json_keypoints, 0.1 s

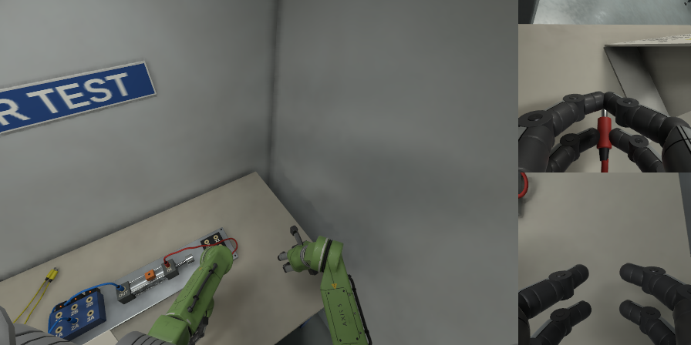R 428 -98 120, 37 21 -91, 50 -87 0, 26, tips 18 -21 146, 18 21 146, -18 21 146, -18 -20 146. L 198 226 63, -67 38 -64, -5 84 54, 0, tips 18 4 145, 18 -6 145, -18 -11 146, -18 11 146. Base. Camera 111 2 874, 68 2 -73, 3 -100 0
{"right": {"points": [383.3, -123.3, 229.0, 416.4, -78.4, 120.4, 439.0, -118.0, 120.5], "thumb": [18.4, -20.7, 146.3], "index": [18.4, 21.0, 146.4], "middle": [-18.4, 20.9, 146.3], "ring": [-18.4, -20.5, 146.4]}, "left": {"points": [278.1, 181.0, 140.1, 197.6, 234.6, 68.3, 198.5, 217.8, 57.5], "thumb": [18.4, 3.5, 145.2], "index": [18.4, -5.8, 145.4], "middle": [-18.4, -11.0, 146.1], "ring": [-18.4, 11.5, 146.4]}, "base": [0.0, 0.0, 0.000]}

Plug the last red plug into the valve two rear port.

{"right": {"points": [383.5, -123.3, 229.1, 416.6, -78.3, 120.4, 439.3, -118.1, 120.5], "thumb": [18.4, -20.5, 146.6], "index": [18.4, 21.5, 146.8], "middle": [-18.4, 21.2, 146.4], "ring": [-18.4, -20.8, 146.5]}, "left": {"points": [276.8, 181.9, 151.6, 199.1, 243.1, 82.8, 204.5, 229.9, 68.1], "thumb": [18.4, -19.2, 130.4], "index": [18.4, 27.1, 122.6], "middle": [-18.4, 25.7, 122.5], "ring": [-18.4, -25.5, 122.5]}, "base": [0.0, 0.1, 0.000]}
